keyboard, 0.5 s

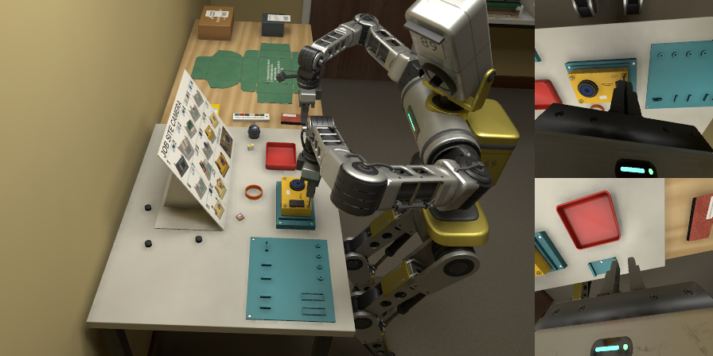R 149 819 1214, 0 100 0, 2 0 100, 16. L 148 827 874, 0 100 1, -30 0 -95, 2. Base. Camera 942, 3 67 74, 100 -4 0

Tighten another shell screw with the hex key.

L> r11 q11 x2
